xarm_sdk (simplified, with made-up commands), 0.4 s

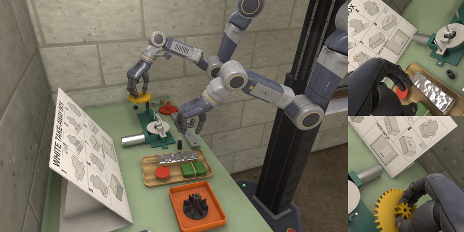R 525 -329 161, 0 0 -100, 97 26 0, 20, tips 15 29 124, 24 64 125, 6 64 125, -10 42 56, -22 42 51. L 465 5 152, 0 0 -100, -81 58 0, 28, tips 15 -26 125, 24 -69 126, 6 -69 125, -10 -40 66, -21 -39 60. Base. Camera 821 571 601, -39 -76 -51, -89 45 1
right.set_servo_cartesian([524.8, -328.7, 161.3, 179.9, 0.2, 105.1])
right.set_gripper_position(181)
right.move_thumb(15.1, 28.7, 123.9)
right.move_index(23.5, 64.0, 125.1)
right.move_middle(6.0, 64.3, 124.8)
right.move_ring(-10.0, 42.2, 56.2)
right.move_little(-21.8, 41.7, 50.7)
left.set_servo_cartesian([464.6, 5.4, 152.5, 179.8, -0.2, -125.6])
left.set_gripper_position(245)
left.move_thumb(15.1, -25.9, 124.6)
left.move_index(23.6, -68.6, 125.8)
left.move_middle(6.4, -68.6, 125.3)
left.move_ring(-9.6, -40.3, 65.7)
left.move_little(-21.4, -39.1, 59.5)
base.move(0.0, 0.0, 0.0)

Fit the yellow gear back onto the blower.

right.set_servo_cartesian([485.2, -273.4, 135.7, 180.1, -0.1, 105.2])
right.set_gripper_position(52)
right.move_thumb(16.2, 41.7, 120.0)
right.move_index(23.0, 57.8, 123.4)
right.move_middle(6.2, 58.5, 122.2)
right.move_ring(-10.5, 41.7, 56.8)
right.move_little(-21.1, 40.9, 51.2)
left.set_servo_cartesian([464.3, 6.0, 152.7, 179.9, -0.2, -125.6])
left.set_gripper_position(247)
left.move_thumb(15.2, -25.6, 124.7)
left.move_middle(6.5, -68.8, 125.4)
left.move_ring(-9.6, -40.4, 65.8)
left.move_little(-20.4, -39.1, 58.9)
base.move(-0.2, 0.1, 0.0)
